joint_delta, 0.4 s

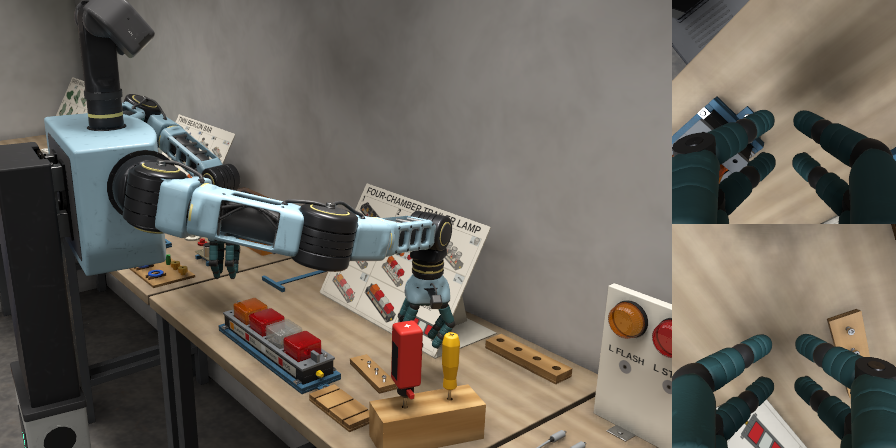R joints 77 44 -92 71 -95 77 50, 558 -292 967, 0 0 -100, -93 38 0, 16, tips 19 -16 131, 19 16 131, -19 16 131, -19 -16 131. L joints 92 63 -118 133 -107 71 132, 330 206 972, 0 0 -100, 52 85 0, 13, tips 18 14 131, 19 -15 131, -19 -14 131, -19 15 131. Torso joints 820. Base. Camera -217 -1399 1666, 44 84 -33, 88 -47 -1

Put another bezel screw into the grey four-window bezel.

R498495501487502499492501t500500500i500499499m500500499r500500500 L499492502493504500500499t500501500i500500500m500500500r500499500 B449582503
